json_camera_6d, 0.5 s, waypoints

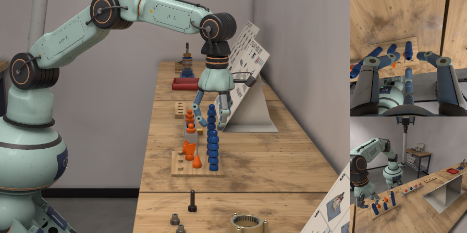R 107 15 1551, -1 96 26, -65 20 -73, 42, tips 0 -29 147, 25 14 146, -25 14 146. Base. Camera 1410, 0 -97 -25
{"arm": {"position": [0.107, 0.015, 1.551], "rotation": [0.759, 0.177, -0.626, -0.651, 0.197, -0.733], "gripper": 0.042, "thumb": [0.000, -0.029, 0.147], "index": [0.025, 0.014, 0.146], "middle": [-0.025, 0.014, 0.146]}, "base": [0.000, 0.000, 0.000]}

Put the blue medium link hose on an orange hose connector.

{"arm": {"position": [0.107, 0.055, 1.563], "rotation": [0.759, 0.177, -0.626, -0.651, 0.197, -0.733], "gripper": 0.042, "thumb": [0.000, -0.029, 0.147], "index": [0.025, 0.014, 0.146], "middle": [-0.025, 0.014, 0.146]}, "base": [0.000, 0.000, 0.000]}
